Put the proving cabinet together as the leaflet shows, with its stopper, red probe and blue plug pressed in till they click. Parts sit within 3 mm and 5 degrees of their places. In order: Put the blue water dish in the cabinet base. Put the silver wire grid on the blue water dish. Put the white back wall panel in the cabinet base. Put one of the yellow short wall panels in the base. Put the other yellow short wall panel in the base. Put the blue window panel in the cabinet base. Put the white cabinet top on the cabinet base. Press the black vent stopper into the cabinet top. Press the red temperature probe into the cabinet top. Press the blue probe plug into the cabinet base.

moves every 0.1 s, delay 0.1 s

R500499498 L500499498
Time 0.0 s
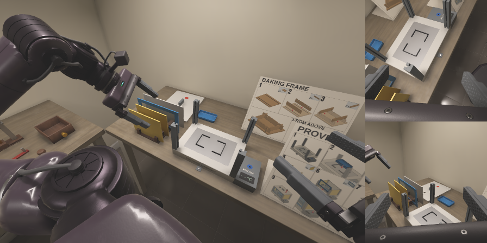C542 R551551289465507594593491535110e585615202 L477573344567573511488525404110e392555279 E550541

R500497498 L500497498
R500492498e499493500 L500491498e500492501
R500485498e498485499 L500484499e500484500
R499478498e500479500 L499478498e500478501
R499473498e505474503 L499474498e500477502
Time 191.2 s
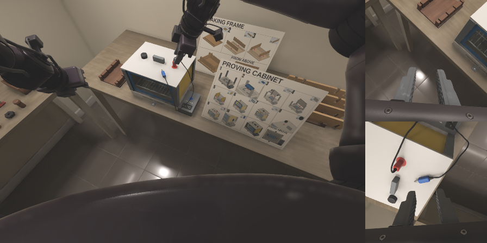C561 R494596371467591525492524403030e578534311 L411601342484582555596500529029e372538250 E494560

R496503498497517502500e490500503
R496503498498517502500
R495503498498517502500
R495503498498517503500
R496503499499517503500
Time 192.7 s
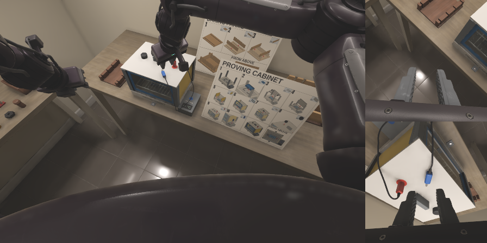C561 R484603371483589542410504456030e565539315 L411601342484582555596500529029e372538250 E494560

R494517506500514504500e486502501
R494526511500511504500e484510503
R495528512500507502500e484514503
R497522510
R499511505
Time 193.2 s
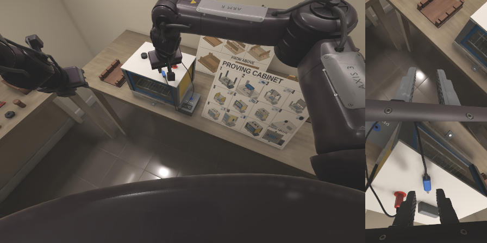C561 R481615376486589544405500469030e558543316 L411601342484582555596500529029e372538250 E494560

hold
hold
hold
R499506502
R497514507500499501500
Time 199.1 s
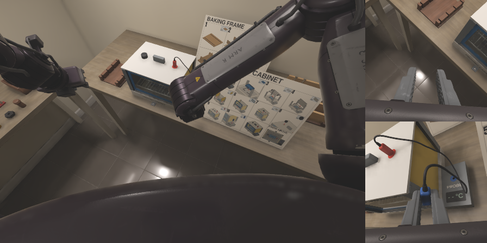C561 R504626356495558582586544475014e557528313 L411601342484582555596500529029e372538251 E494560

R512515506505491485500e511522506
R511515506505491485500e510519504
R511515505505491485500e508517503
R512516505505491485500e505513502
R511517507505491485500e500509501
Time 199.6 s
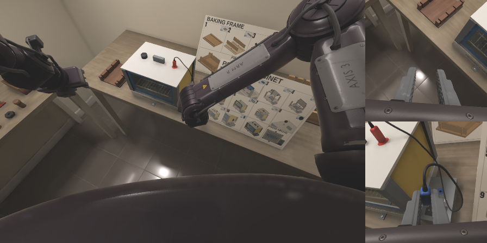C561 R511636360496551586599515496014e562539315 L411601342484582555596500529029e372538251 E494560

R510517510504492486500e494505501
R507518516503494489500e494506501
R504518522502496493500e494508502
R502517525e497510502
R500516526e500512501
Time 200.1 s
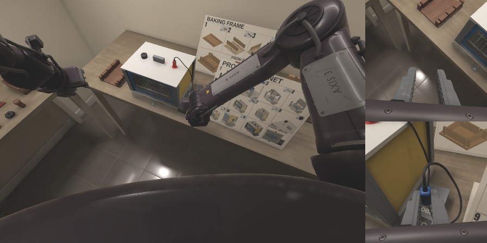C561 R513646372497548588600500503014e560544316 L411601342484582555596500529029e372538250 E494560

R500514523e502514501
R500510517e501512501
R501505509e500507501
hold
hold
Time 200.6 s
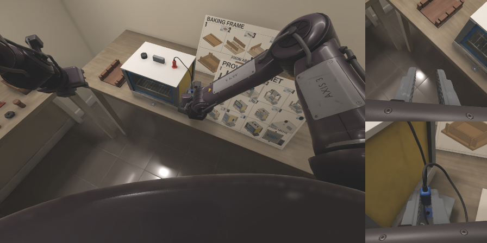C561 R512650378497548588600500504014e561548316 L411601342484582555596500529029e372538250 E494560

hold
hold
hold
R501506499e501509500
R500513499501500500500e502517501
R501513499e501515501
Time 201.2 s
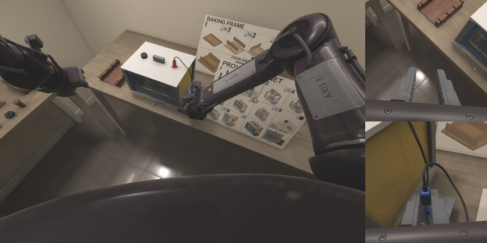C561 R512651378497548588600500504014e562551316 L411600342484582555596500529029e372538250 E494560

R501509499e501511500
R500508498e501510500
R499505499e500508500
R498503499e502509499
R496501499
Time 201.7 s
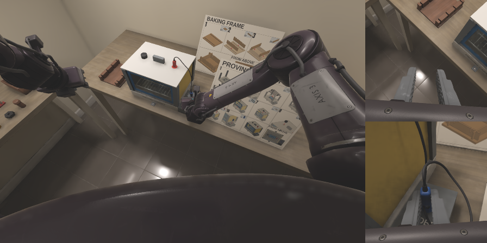C561 R512657378497547588600500504014e563557316 L411601342484582555596500529029e372538250 E494560

R494500498
R492500498e499507499
Re502506499
hold
R496499499
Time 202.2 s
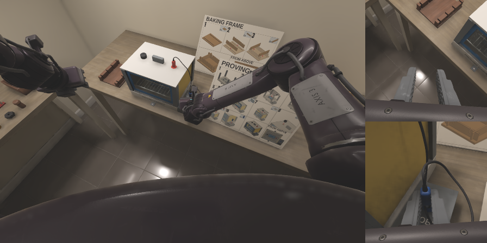C561 R510657379499547588600498503014e563560316 L410601342484582555596500529029e371538251 E494560

R499497499
R502496499e506498499
R504496499e510500499
hold
hold
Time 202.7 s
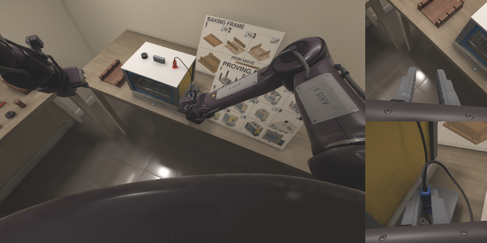C561 R512656378497547588600500504014e568558315 L411601342484582555596500529029e372538250 E494560

hold
hold
hold
hold
R501499500
R501499500
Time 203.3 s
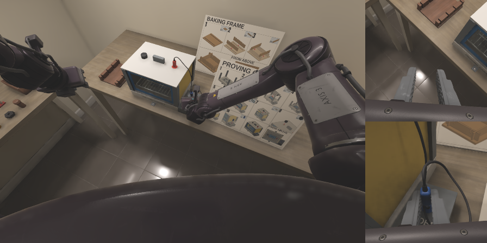C561 R512656378497547588600500504014e568558315 L411601342484582555596500529029e372538250 E494560

hold
hold
R501502499
R500503499e502507499
R498502497e504510498
R496501496
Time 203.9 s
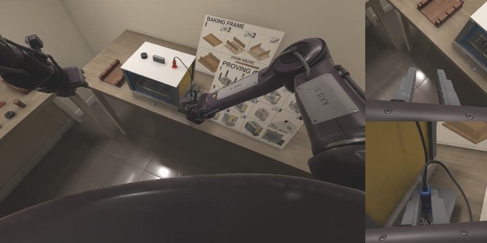C561 R512657378497547588600500504014e569561314 L411601342484582555596500529029e372538250 E494560

R493500494
R491500492
R487500489
R485500487
R485500487
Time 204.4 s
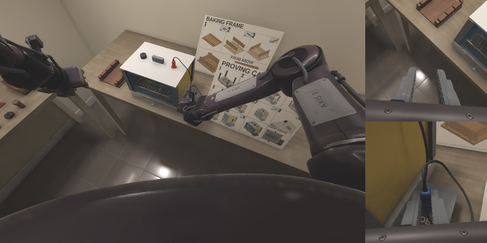C561 R510657377500545589600497501014e566563313 L410601342484582555596500529029e370538249 E494560

hold
R491499491
R497499495
R508498503
R510498508
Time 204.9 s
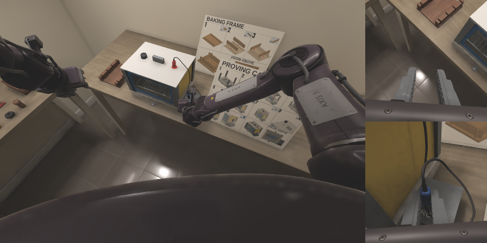C561 R511656377497547588600500504014e569561315 L411601342484582555596500529029e372538251 E494560

R508499506
hold
hold
hold
hold
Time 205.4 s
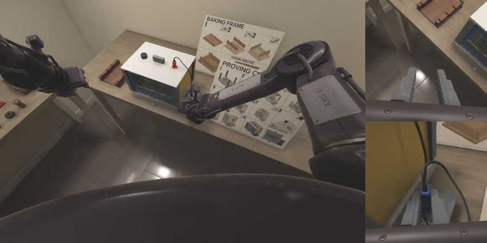C561 R512656378497547588600500504014e569560314 L411601342484582555596500529029e371538250 E494560

hold
hold
hold
hold
hold
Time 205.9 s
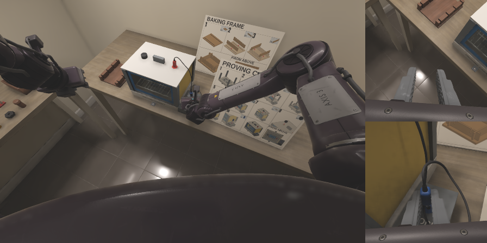C561 R512656378497547588600500504014e569560314 L411601342484582555596500529029e372538250 E494560

hold
R501502498
R501506499
R501508499
R501508499
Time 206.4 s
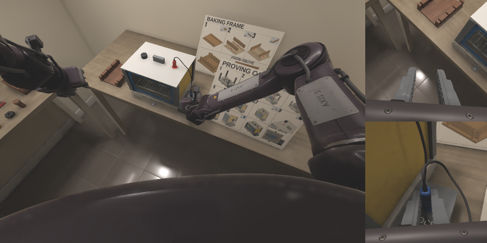C561 R512658379497547588600500503014e568561315 L411601342484582555596500529029e371538251 E494560

R500507500
hold
hold
hold
R500505500
R500508500
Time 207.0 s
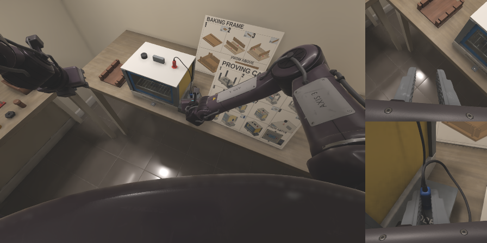C561 R512659379497547588600500503014e567563315 L411601342484582555596500529029e371538251 E494560

R500511500
R500512500e500511498
R500509500e502509498
Re500505499
R500506500
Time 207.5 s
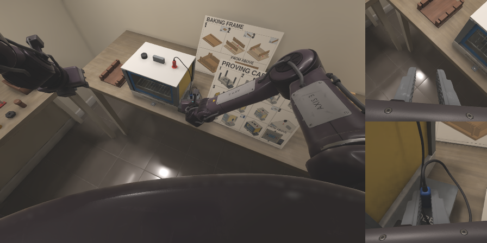C560 R512661380497546589600500503014e567565315 L411601343484582555596500529029e371538252 E494560

R500503500
R500501500
R500499500
hold
hold
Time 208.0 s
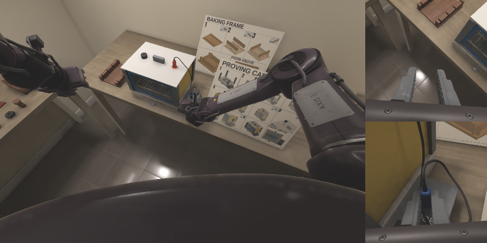C561 R512660378497547588600500504014e569564314 L411601342484582555596500529029e371538251 E494560

R500500499
R500502499
R500501499
R500500500500500500516
hold
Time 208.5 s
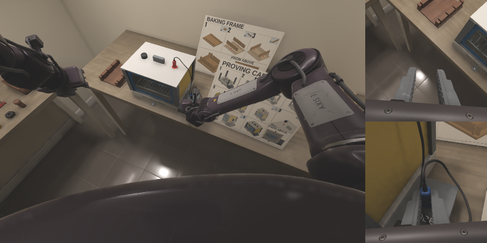C561 R512661379497547588600500503014e568564314 L411601342484582555596500529029e371538251 E494560

hold
hold
hold
hold
hold
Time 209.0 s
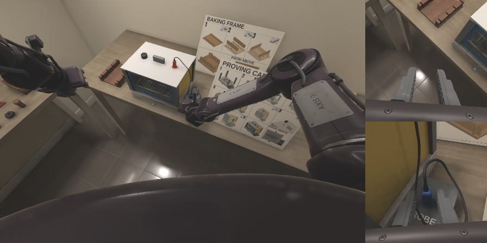C561 R512661378497547588600500504030e568564314 L411601342484582555596500529029e372538250 E494560

hold
R501499499
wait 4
R502499499
hold
hold
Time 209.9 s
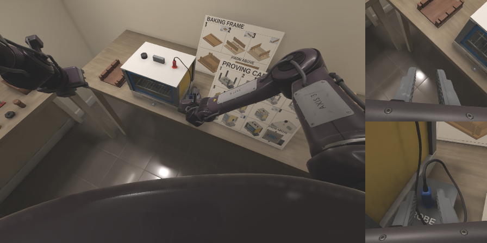C561 R512661379497547588600500503030e568564314 L411601342484582555596500529029e372538250 E494560

R501500499
hold
R501499497
R502493491
R502487485
R502483479499500500500
R503481476498500500500
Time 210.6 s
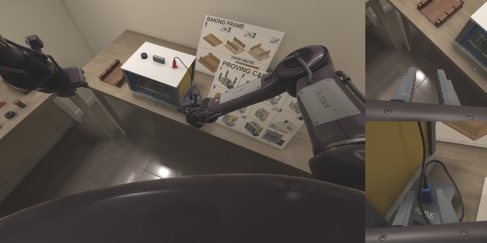C561 R512656373497548588600500504030e572561314 L411601342484582555596500529029e372538250 E494560

R504479473495500500500
R504479470491500500500
R504478470487500500500
R504479470484500499500
R505479471484500499500
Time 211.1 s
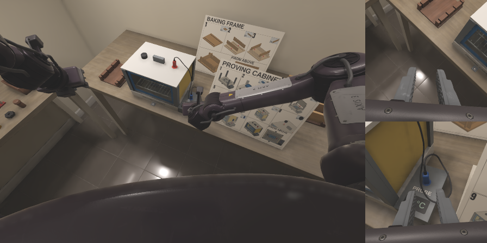C561 R513645357497564577600500504030e590566306 L411601342484582555596500529029e371538251 E494560

R506479471484500499500
R506479472484500499500e495512498
R505479472484501499500e488491509
R504483477487501499500e489477512
R504488483490501499500e492473510
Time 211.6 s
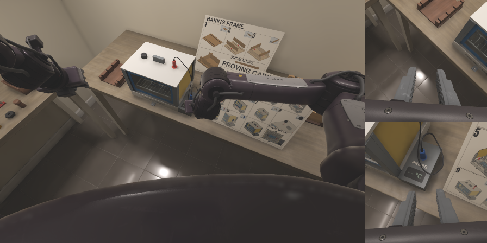C561 R516634343497582557600501504030e591567305 L411601342484582555596500529029e372538251 E494560

R503494490e495482506
R502498496
R502500498499500499500
R501500499
hold
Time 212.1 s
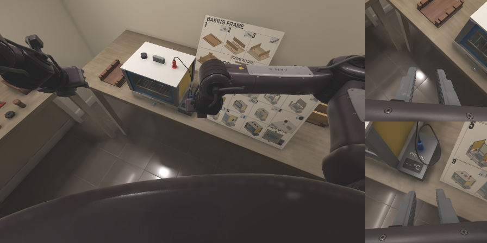C561 R516632341498585553600500504030e589563307 L411601342484582555596500529029e371538251 E494560

hold
hold
hold
hold
hold
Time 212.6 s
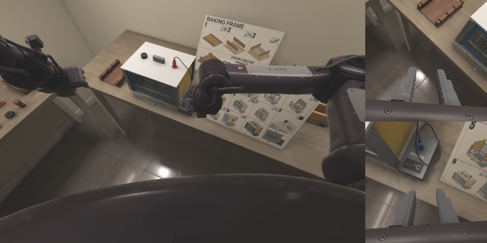C561 R516632341498585553600500504030e589563307 L411601342484582555596500529029e371538251 E494560

hold
hold
hold
hold
hold
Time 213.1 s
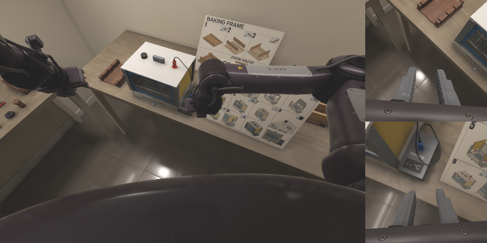C561 R516632341498585553600500504030e589563307 L411601342484582555596500529029e371538251 E494560

done
